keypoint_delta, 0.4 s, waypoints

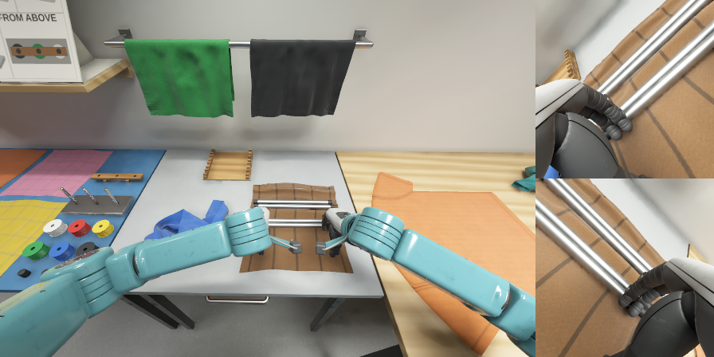R 166 507 278, 0 100 -4, 1 4 100, 61, tips 15 8 125, 21 85 126, 4 83 125. L -17 507 282, 0 100 -3, -1 -3 -100, 55, tips 16 -10 125, 21 -79 125, 4 -80 125. Base. Head 0 45. Camera 1289, 0 71 71, 100 0 0

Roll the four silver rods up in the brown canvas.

R500501504500502517500498491t500506500i500492500m500493500 L500501504500501514499499489t500493500i500506500m500506500 E500500
